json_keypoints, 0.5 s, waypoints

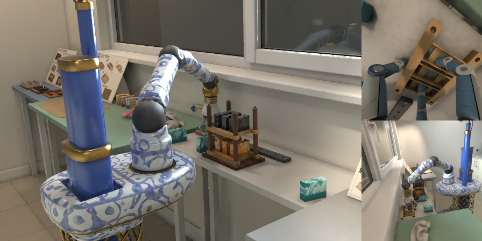R 561 307 15, 0 0 -100, 100 -1 0, 67, tips 0 -41 147, 36 20 147, -37 21 147. Base. Camera -615 -1195 627, 53 80 -27, 82 -57 -5
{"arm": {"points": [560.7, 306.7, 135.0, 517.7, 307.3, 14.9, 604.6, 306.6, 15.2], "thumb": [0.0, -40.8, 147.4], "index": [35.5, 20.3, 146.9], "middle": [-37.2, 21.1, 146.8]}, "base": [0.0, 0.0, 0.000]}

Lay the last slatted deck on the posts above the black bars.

{"arm": {"points": [560.8, 306.2, 131.6, 527.7, 306.9, 11.4, 595.3, 306.4, 11.8], "thumb": [0.0, -17.9, 138.9], "index": [4.1, 3.5, 133.5], "middle": [-5.2, 4.4, 133.7]}}
